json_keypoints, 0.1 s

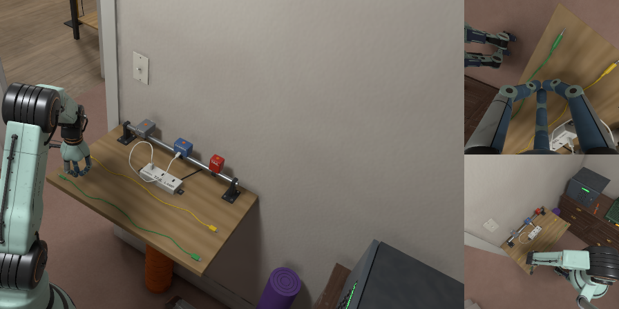R 375 227 74, -1 -1 -100, 100 1 -1, 4, tips 0 -10 147, 9 5 146, -9 5 146. Base. Camera -295 -591 1150, 69 27 -67, 49 -85 16
{"arm": {"points": [376.0, 228.0, 193.7, 362.8, 227.2, 73.9, 386.8, 227.3, 73.6], "thumb": [0.0, -9.7, 146.7], "index": [8.7, 4.9, 146.3], "middle": [-8.9, 5.1, 146.4]}, "base": [0.0, 0.0, 0.000]}

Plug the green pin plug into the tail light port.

{"arm": {"points": [372.5, 230.3, 175.7, 361.2, 230.4, 55.8, 381.2, 228.8, 55.6], "thumb": [0.0, -4.9, 146.7], "index": [4.7, 2.9, 146.3], "middle": [-4.9, 3.1, 146.4]}}
